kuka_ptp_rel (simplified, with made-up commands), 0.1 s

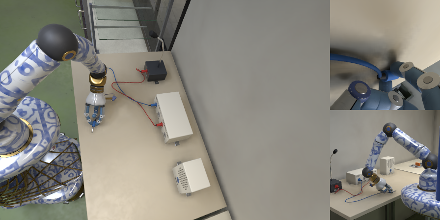R joints -9 49 15 112 -42 67 172, 369 -9 10, -33 -62 -71, -32 -63 71, 23, tips 0 28 103, 13 9 150, -12 8 150. Torso joints 517. Base. Camera 323 -380 903, 40 29 -87, 86 -44 25

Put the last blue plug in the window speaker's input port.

GRIP(8.3)
